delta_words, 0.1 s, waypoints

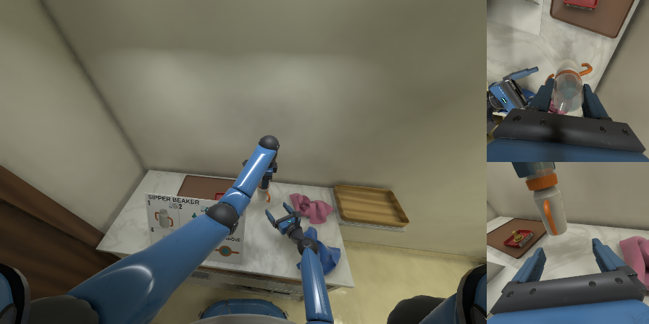R 161 765 414, -38 29 88, 92 0 39, 90. L 98 644 496, 1 100 1, 4 -1 100, 54. Base. Camera 858, 0 72 69, 100 0 0

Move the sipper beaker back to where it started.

R right 11 up 39 near 26 tipaway 0 L left 91 up 1 away 35 tipnear 1 ccw 14 close 10 B500500499
